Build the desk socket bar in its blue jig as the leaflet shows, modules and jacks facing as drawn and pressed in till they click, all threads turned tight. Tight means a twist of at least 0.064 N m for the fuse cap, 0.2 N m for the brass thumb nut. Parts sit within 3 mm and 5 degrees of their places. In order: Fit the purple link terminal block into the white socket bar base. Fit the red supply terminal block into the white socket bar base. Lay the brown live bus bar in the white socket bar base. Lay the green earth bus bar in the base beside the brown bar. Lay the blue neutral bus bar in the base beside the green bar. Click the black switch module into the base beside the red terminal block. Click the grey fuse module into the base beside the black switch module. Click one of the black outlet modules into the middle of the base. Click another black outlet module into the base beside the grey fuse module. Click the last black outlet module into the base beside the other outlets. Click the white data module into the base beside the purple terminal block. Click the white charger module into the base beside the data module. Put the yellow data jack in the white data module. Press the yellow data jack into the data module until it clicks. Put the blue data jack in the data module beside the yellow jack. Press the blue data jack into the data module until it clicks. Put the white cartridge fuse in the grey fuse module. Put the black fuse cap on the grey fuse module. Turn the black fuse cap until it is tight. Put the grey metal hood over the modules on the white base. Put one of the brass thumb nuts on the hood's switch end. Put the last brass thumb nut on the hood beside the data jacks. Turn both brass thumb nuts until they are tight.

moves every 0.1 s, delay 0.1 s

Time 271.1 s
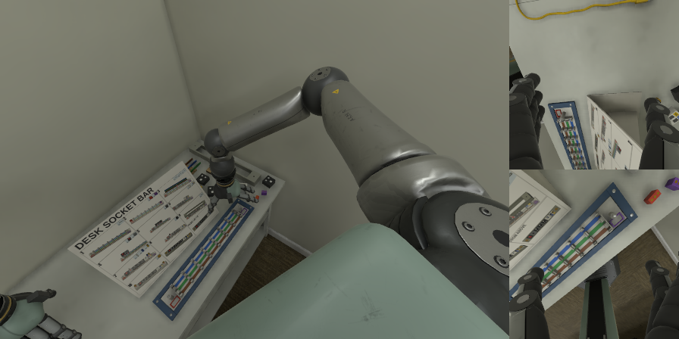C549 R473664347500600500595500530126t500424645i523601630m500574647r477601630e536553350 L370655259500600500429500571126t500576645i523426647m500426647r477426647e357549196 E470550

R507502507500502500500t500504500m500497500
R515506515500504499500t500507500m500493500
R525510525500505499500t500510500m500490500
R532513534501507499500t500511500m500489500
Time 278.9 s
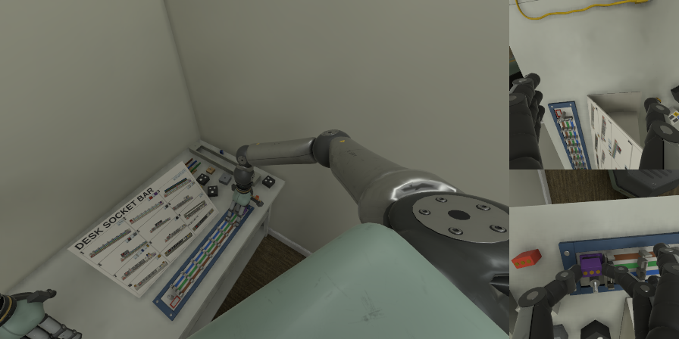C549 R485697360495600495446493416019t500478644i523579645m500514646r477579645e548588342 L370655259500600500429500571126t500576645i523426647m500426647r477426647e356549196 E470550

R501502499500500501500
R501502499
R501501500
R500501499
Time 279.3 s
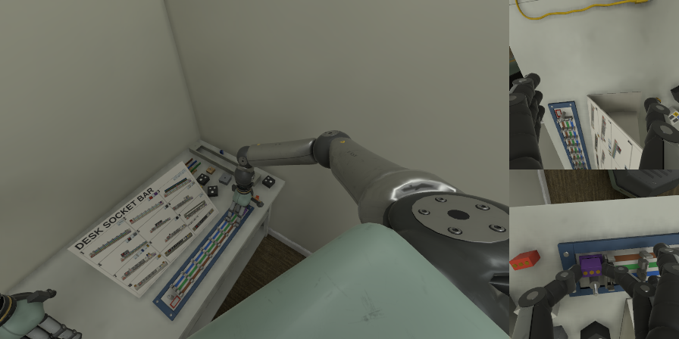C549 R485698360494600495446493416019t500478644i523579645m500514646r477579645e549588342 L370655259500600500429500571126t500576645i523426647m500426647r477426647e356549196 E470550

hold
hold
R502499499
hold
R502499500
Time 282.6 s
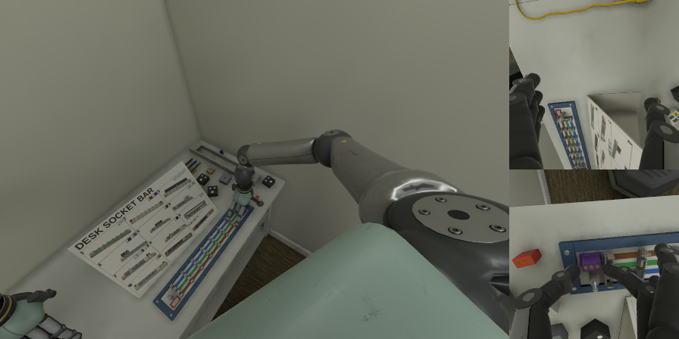C549 R485692360494600495444493418037t500469644i523588641m500524646r477588641e551586342 L370655259500600500429500571126t500576645i523426647m500426647r477426647e357549195 E470550

R507477506500517500500i500513491m500513501r500513491
R508485506500528500500i500509493r500509493
R507493505499537500500t500498500i500507494r500507494
R506497505499541500500t500501500i500504496r500504496e507504498
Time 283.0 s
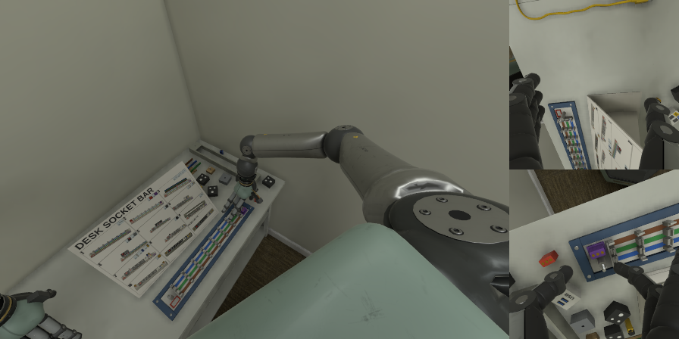C549 R488687363493600498417493445053t500463644i523598633m500534646r477598633e556585342 L370655259500600500429500571126t500576645i523426647m500426647r477426647e356549196 E470550

R506497506500542500500t500501501
R508498507500542500500
R509499507499542500500
R509499508500542500500
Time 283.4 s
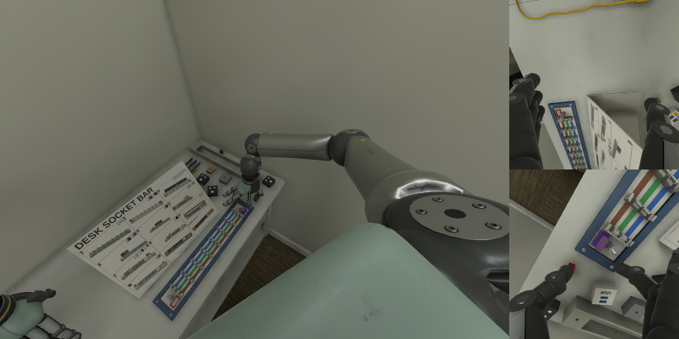C549 R491686366493600501400493505053t500464645i523598633m500534646r477598633e560587341 L370655259500600500429500571126t500576645i523426647m500426647r477426647e356548195 E470550

R508499508500541500500
R508499507500541500500
R508499508500542500500
R508500508500542500500e498504498
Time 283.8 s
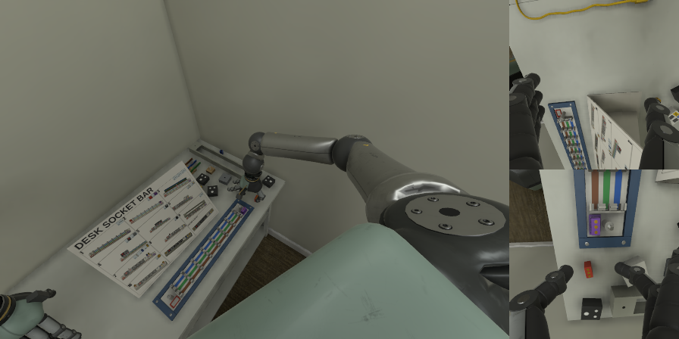C549 R494686370495600505423493563053t500464645i523598633m500534646r477598633e562590339 L370655259500600500429500571126t500576645i523426647m500426647r477426647e356548195 E470550

R507499508500541500500
R508499508500542501500
R508500507500542501500
R508500507500542500500
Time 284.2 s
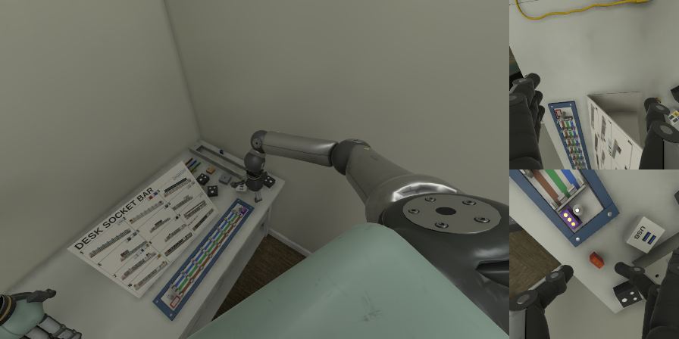C549 R497686374499600507475493596053t500464645i523598633m500534646r477598633e561592338 L370655259500600500429500571126t500576645i523426647m500426647r477426647e356549195 E470550

R507501506500542500500
R505502505500540501500
R504504505500534501500
R505511504500521500500
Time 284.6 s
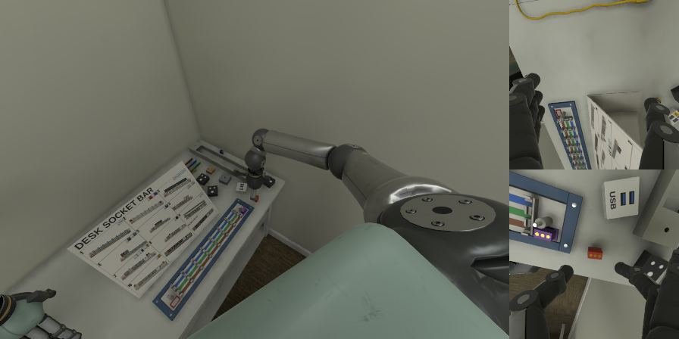C549 R499687376502600506533493594053t500464645i523598633m500534646r477598633e559596336 L370655259500600500429500571126t500576645i523426647m500426647r477426647e356549195 E470550

R505516503
R503511502500501500500
R502503500
hold
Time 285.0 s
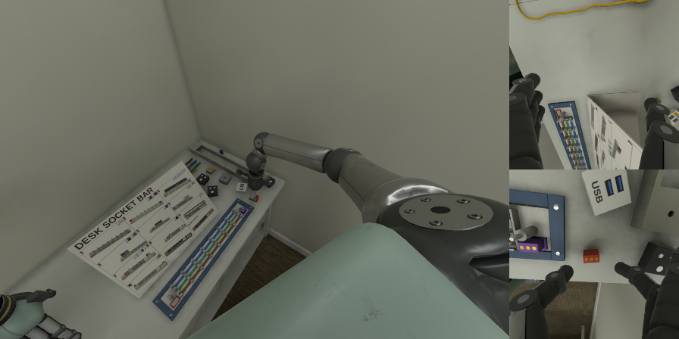C549 R501692377503600506539493592053t500464645i523598633m500534646r477598633e557597335 L370655259500600500429500571126t500576645i523426647m500426647r477426647e356549195 E470550

hold
R501505499501502500500t500502500i500505496m500498500r500505496
R501511499501504500500t500505500m500495500
R501513498500503500500
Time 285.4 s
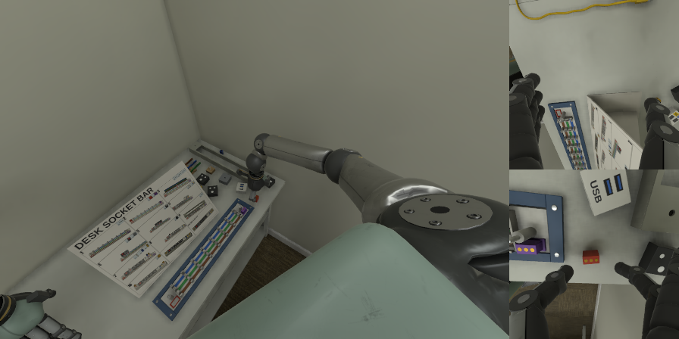C549 R501694377503600507541493591050t500465645i523600632m500533647r477600632e557598335 L370655259500600500429500571126t500576645i523426647m500426647r477426647e356549195 E470550

R501513499t500505500m500495500e494501500
R501512499t500506500m500495500
R501510500t500506500m500495500
R501506499t500506500m500495500
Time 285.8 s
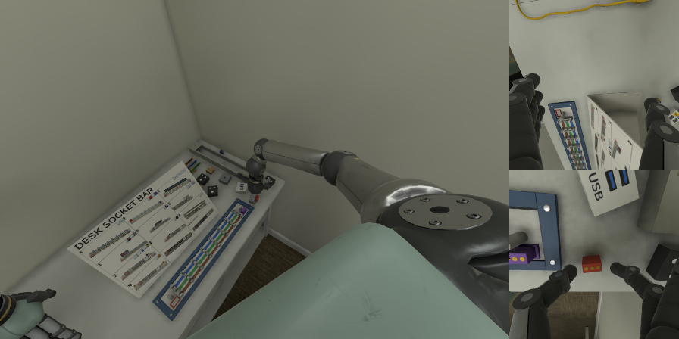C549 R501700377503600506542493590038t500471645i523602630m500527647r477602630e555599334 L370655259500600500429500571126t500576645i523426647m500426647r477426647e356549195 E470550

Rt500506500m500495500
Rt500506500m500495500
Rt500506500m500495500
Rt500506500m500495500
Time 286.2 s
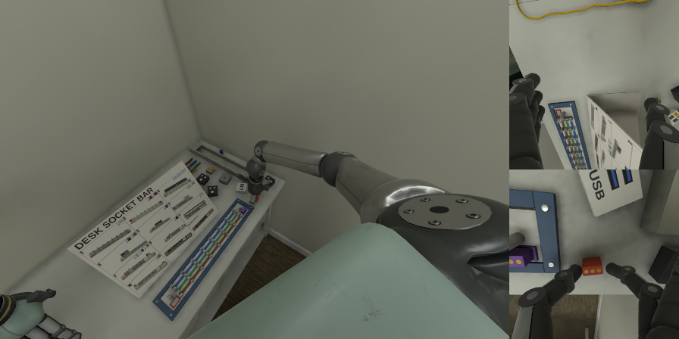C549 R501701377503600507542493590025t500478645i523602630m500521647r477602630e555599334 L370655259500600500429500571126t500576645i523426647m500426647r477426647e356549195 E470550

Rt500506500m500495500
Rt500501500m500499500
Rt500510496i500499500m500485494r500499500
Rt500519491i500497503m500471486r500497503
Rt500526487i500494505m500462479r500494505
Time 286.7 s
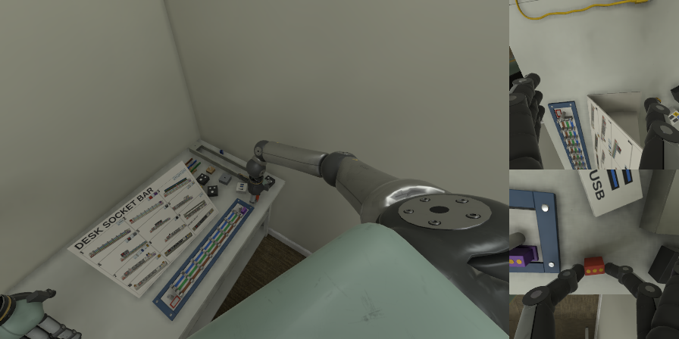C549 R501700377503600507542493590021t500480645i523600631m500519646r477600631e555599334 L370655259500600500429500571126t500576645i523426647m500426647r477426647e356549195 E470550

R500498499i500493505r500493505
R500488499i500493505r500493505
R501476499i500493505r500493505
R501466498500501500500i500493504r500493504
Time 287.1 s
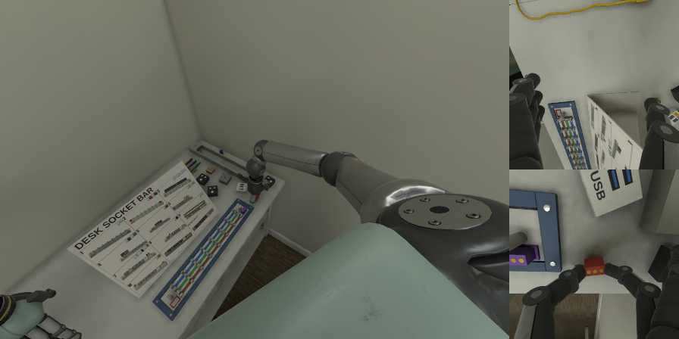C549 R501697377503600507542493590019t500482644i523592637m500519646r477592637e557598335 L370655259500600500429500571126t500576645i523426647m500426647r477426647e356549195 E470550

R500461496500499500500i500493504r500493504
R499467492500490500500
R498477488500480500500i500494503r500494503
R497486488500470500500e507485507
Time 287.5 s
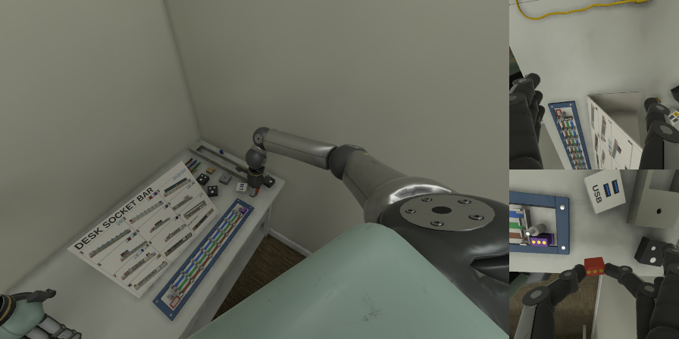C549 R500682374502600508529492595019t500482644i523585642m500519646r477585642e562594337 L370655259500600500429500571126t500576645i523426647m500426647r477426647e356549195 E470550

R497492489500462500500i500495503r500495503e506483508
R498495489500460500500i500495502r500495502e506484507
R498496487500459500500e505486506
R498497486500459500500e504490504
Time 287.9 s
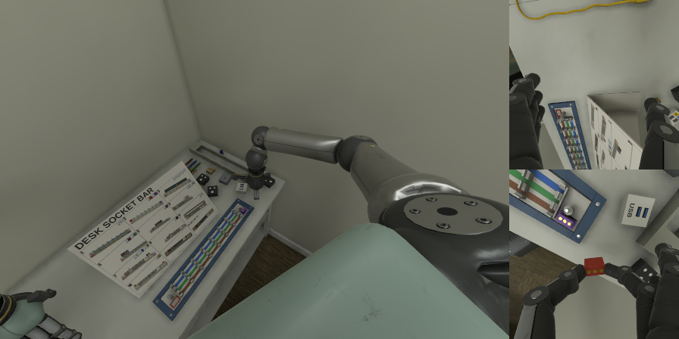C549 R498680370498600508478492597019t500482644i523579645m500519646r477579645e566587340 L370655259500600500429500571126t500576645i523426647m500426647r477426647e356549196 E470550

R497499485499458500500e503494502
R496499486500458500500e501495502
R496499485500458500500
R496499485500459500500
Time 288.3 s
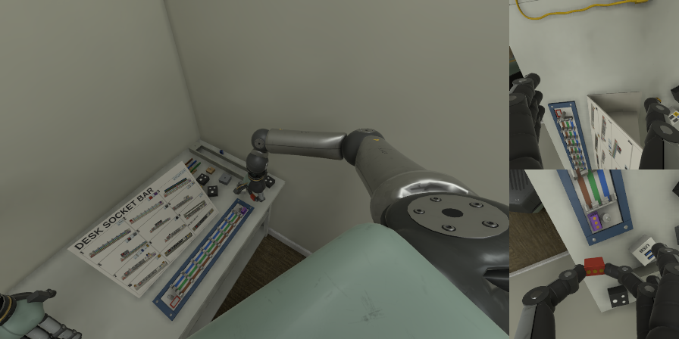C549 R496680363494600505419492559019t500482644i523577645m500519646r477577645e567584340 L370655259500600500429500571126t500576645i523426647m500426647r477426647e356549196 E470550

R497499485500459501500
R497499485500459501500
R496500485500459500500
R495500485500458500500
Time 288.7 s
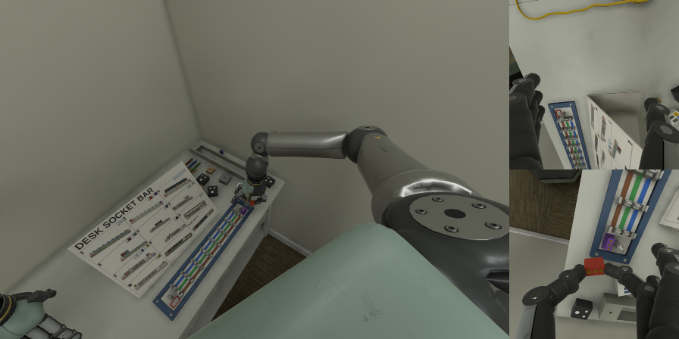C549 R494680357492600500400492501019t500482644i523577645m500519646r477577645e567583341 L370655259500600500429500571126t500576645i523426647m500426647r477426647e356549196 E470550

R496499486500459500500e491493505
R496499486499459500500
R496499485499459500500
R496500484500459500500
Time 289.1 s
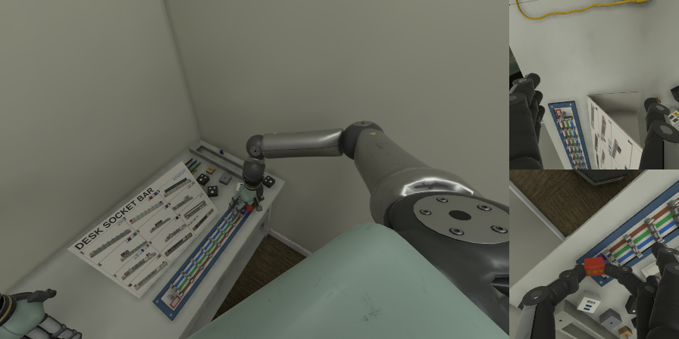C549 R492680351494600494419492442019t500482644i523577645m500519646r477577645e563581343 L370655259500600500429500571126t500576645i523426647m500426647r477426647e356549196 E470550

R496499485500459501500
R496499485500458501500
R496499485500458500500
R495499486500459500500
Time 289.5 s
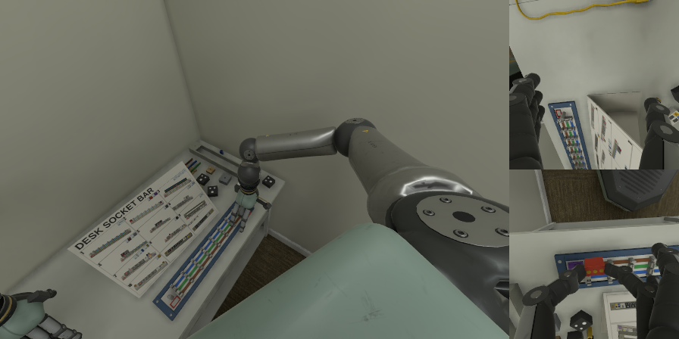C549 R490680345497600492462491408019t500482644i523577645m500519646r477577645e558580344 L370655259500600500429500571126t500576645i523426647m500426647r477426647e356549196 E470550

R495499485500459500500e481494505
R496499485500459500500e481492505
R496499485500459500500
R496500485500458500500
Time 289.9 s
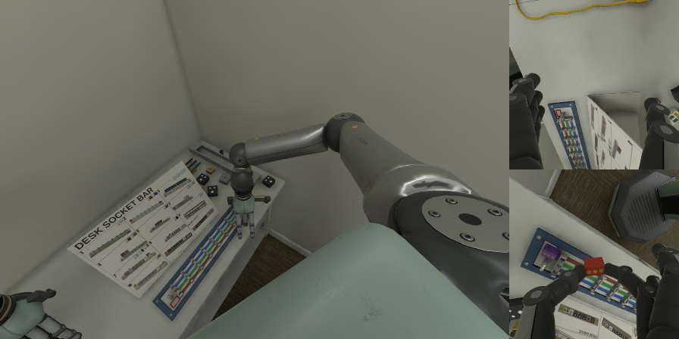C549 R487679338503600491530491405019t500482644i523577645m500519646r477577645e551577346 L370655259500600500429500571126t500576645i523426647m500426647r477426647e357549196 E470550

R496500485500458500500
R496499485499459500500
R497499485500462500500
R497499488500469500500
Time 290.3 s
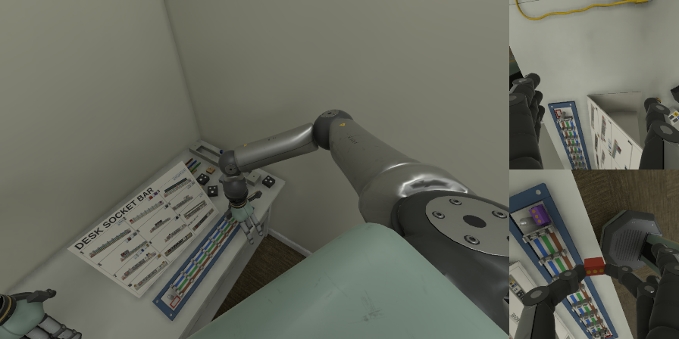C549 R485679333507600494575490435019t500482644i523577645m500519646r477577645e544575347 L370655259500600500429500571126t500576645i523426647m500426647r477426647e357549196 E470550

R498499491500477500500
R500500496500489500500
R501499498500497500500
hold
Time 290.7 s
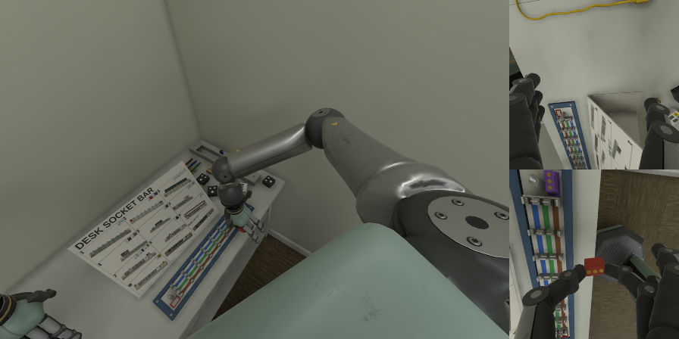C549 R484679330509600496590490458019t500482644i523577645m500519646r477577645e541575347 L370655259500600500429500571126t500576645i523426647m500426647r477426647e357549196 E470550

hold
R501500500500500500500
B500498504
B499496510
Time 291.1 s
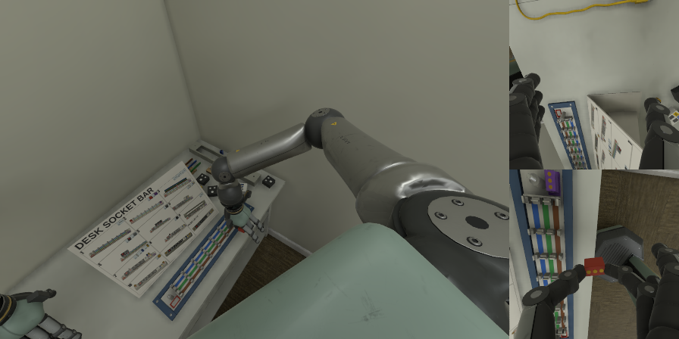C549 R484679330509600496590490458019t500482644i523577645m500519646r477577645e541575347 L370655260500600500429500571126t500576645i523426647m500426647r477426647e357549196 E470550

B499493518
B498489525
B498486532
B497483540
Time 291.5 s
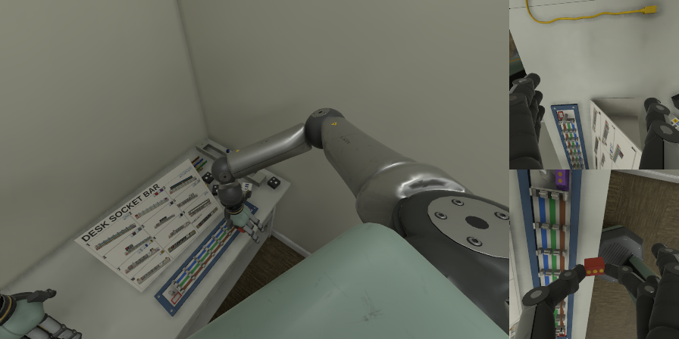C549 R484679330509600496590490458019t500482644i523577645m500519646r477577645e542575347 L370655260500600500429500571126t500576645i523426647m500426647r477426647e357549196 E470550

Rt500524489m500462479 B497481546
B497478552
B497476557
B497473563
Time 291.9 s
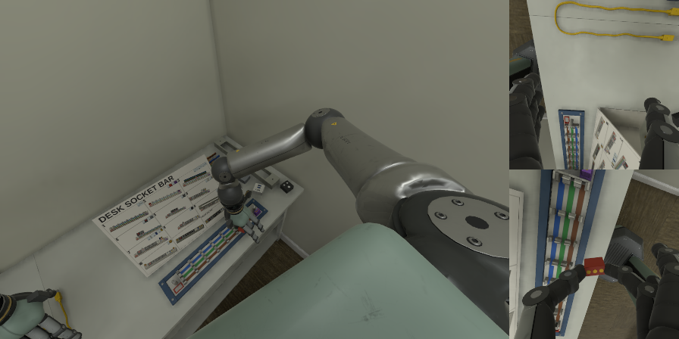C549 R484679330509600496590490458019t500482644i523577645m500519646r477577645e542575347 L370655260500600500429500571126t500576645i523426647m500426647r477426647e357549196 E470550

R502499500 B497472567
B496469572
B496468576
B496467578
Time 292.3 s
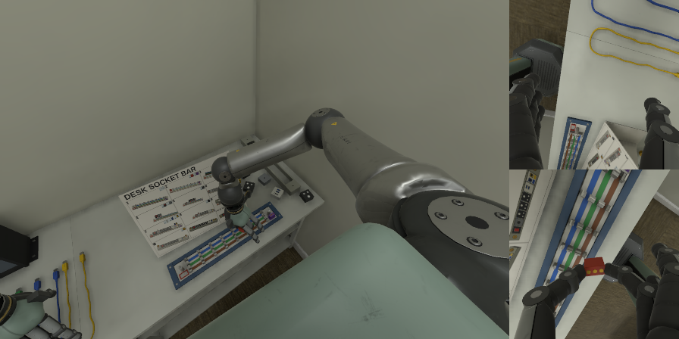C549 R484679330509600496590490458019t500482644i523577645m500519646r477577645e543575345 L370655260500600500429500571126t500576645i523426647m500426647r477426647e354549200 E470550

B496466580
B496465583
B497465582
B497465583
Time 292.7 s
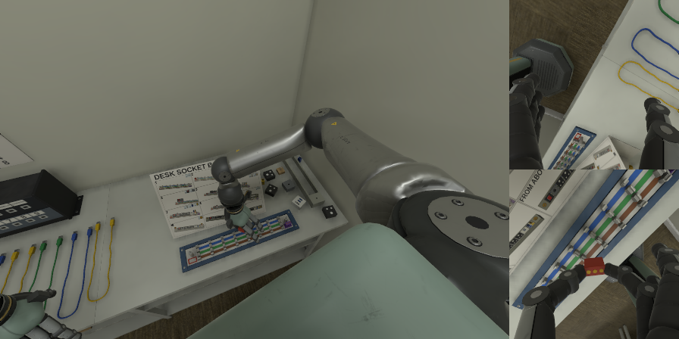C549 R484679330509600496590490458019t500482644i523577645m500519646r477577645e541575347 L370655260500600500429500571126t500576645i523426647m500426647r477426647e356549196 E470550

B496465583
B496466581
B496466580
B496467579
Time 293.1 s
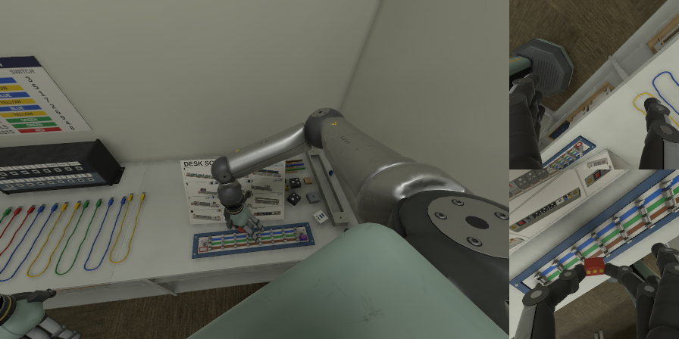C549 R484679330509600496590490458019t500482644i523577645m500519646r477577645e543575345 L370655260500600500429500571126t500576645i523426647m500426647r477426647e354549200 E470550

B496469575
B497470572
B497471568
B497473563
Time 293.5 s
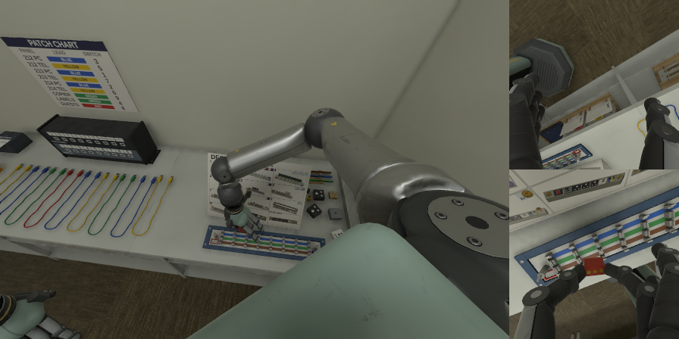C549 R484679330509600496590490458019t500482644i523577645m500519646r477577645e541575347 L370655260500600500429500571126t500576645i523426647m500426647r477426647e356549196 E470550

B496475558
B497478551
B497481546
B498484539
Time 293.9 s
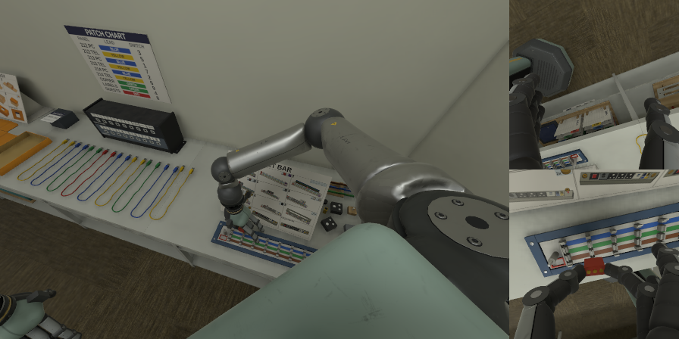C549 R484679330509600496590490458019t500482644i523577645m500519646r477577645e541575347 L369655260500600500429500571126t500576645i523426647m500426647r477426647e356549196 E470550

B498487531
B498490524
B499493518
B500496510
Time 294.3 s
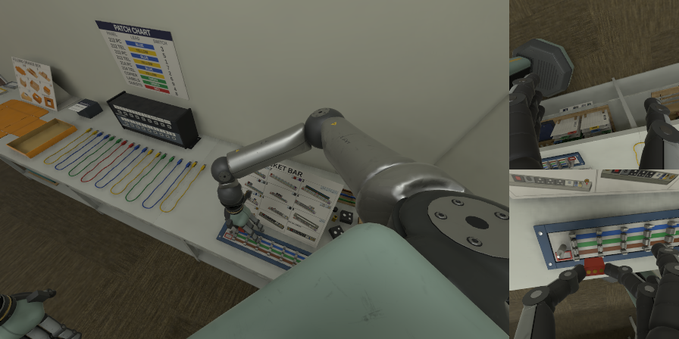C549 R484679330509600496590490458019t500482644i523577645m500519646r477577645e541575347 L370655260500600500429500571126t500576645i523426647m500426647r477426647e356549196 E470550

hold
hold
R489500498e485496500
R477502497e471494499
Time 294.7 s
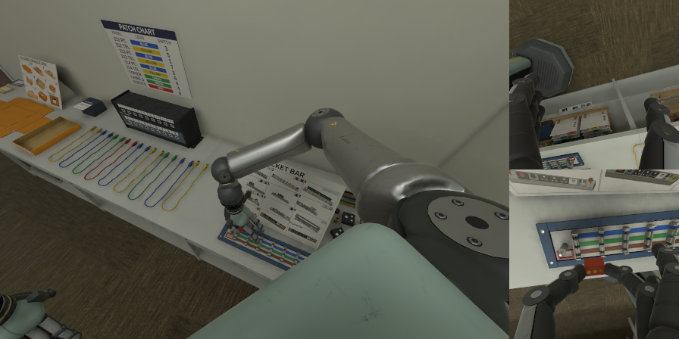C549 R482680329509600496590490458019t500482644i523577645m500519646r477577645e539574347 L370655259500600500429500571126t500576645i523426647m500426647r477426647e356549196 E470550

R472508498e467499496
R474515498
R481520498
R491523499
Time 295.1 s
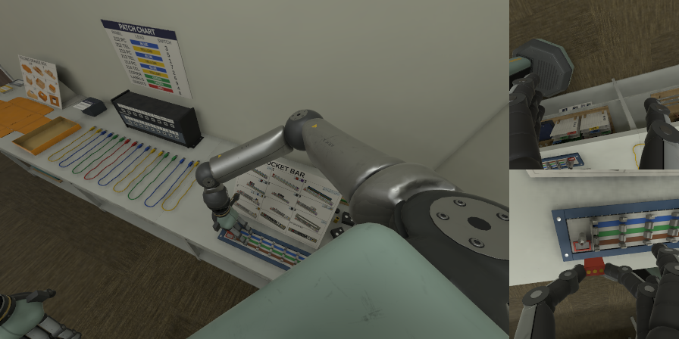C549 R471687329509599496590490458019t500482644i523577645m500519646r477577645e527576344 L370655260501600500429500571126t500576645i523426647m500426647r477426647e357548196 E470550

R498523500
R501520499
R502511500
hold
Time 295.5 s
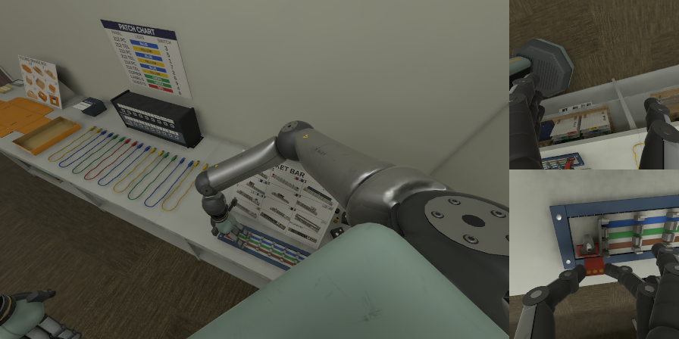C549 R470694329509599496590490458019t500482644i523577645m500519646r477577645e524581342 L370655259500600500429500571126t500576645i523426647m500426647r477426647e357548196 E470550

hold
R501499499
R501500500500500501500
R501501504499499502500
R501503508498499502500
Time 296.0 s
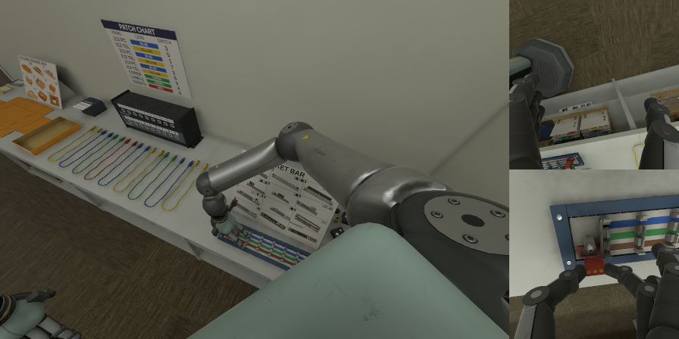C549 R470694330508600495591491459019t500482644i523577645m500519646r477577645e525581342 L370655260500600500429500571126t500576645i523426647m500426647r477426647e357548196 E470550

R501506507498499502500
R501509504
R501509501
R501507500
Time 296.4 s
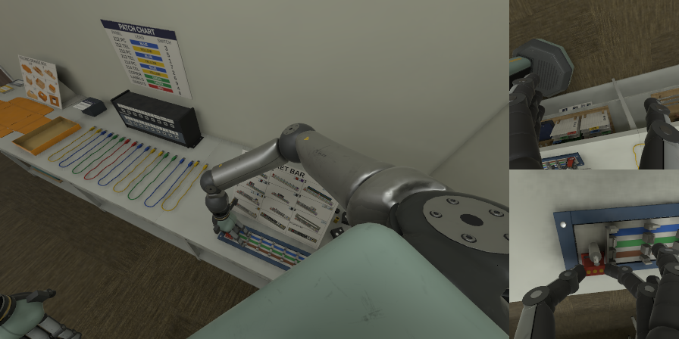C549 R470698332506600494591492460019t500482644i523577645m500519646r477577645e525583341 L370655259500600500429500571126t500576645i523426647m500426647r477426647e357548195 E470550

hold
R502501499
hold
hold
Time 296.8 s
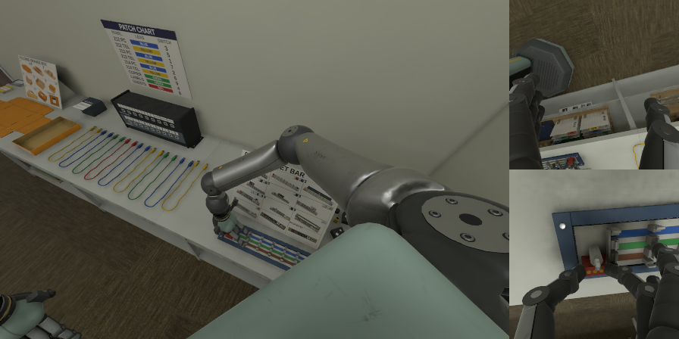C549 R470699332506600494591492460019t500482644i523577645m500519646r477577645e525583341 L370655259500600500429500571126t500576645i523426647m500426647r477426647e357549196 E470550

R501503499
R501506499
R501509500
R502511500
R502510499m500463480
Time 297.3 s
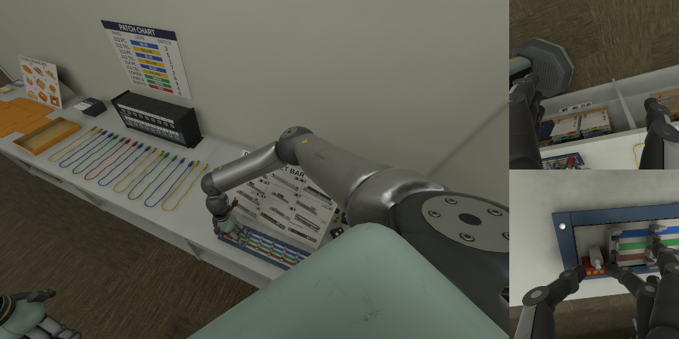C549 R470700333506600494591492460019t500482644i523578645m500519645r477577645e524584341 L370655260500600500429500571126t500576645i523426647m500426647r477426647e356549197 E470550

R502510499
hold
hold
R503503499t500518492m500471487
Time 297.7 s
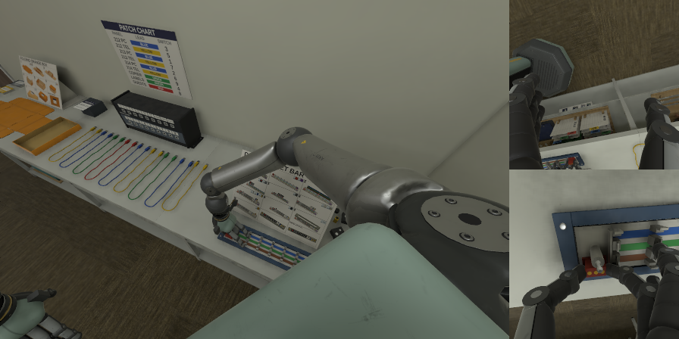C549 R469700333507600494591491460019t500483643i523578645m500520645r477577645e524584341 L369655260500600500429500571126t500576645i523426647m500426647r477426647e356549197 E470550

R503497499t500506498m500489497
R502496499t500499500m500499500
R502496499m500501500
hold
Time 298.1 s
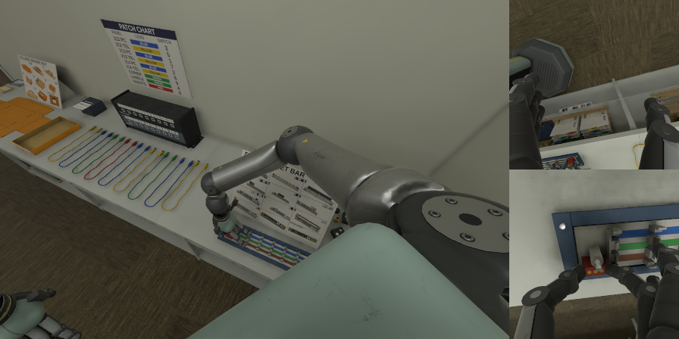C549 R470699332506600494591492460023t500480644i523578645m500521646r477577645e525583341 L370655259500600500429500571126t500576645i523426647m500426647r477426647e357548195 E470550

Rt500500499m500500499
Rt500499499m500500499
hold
R501497500
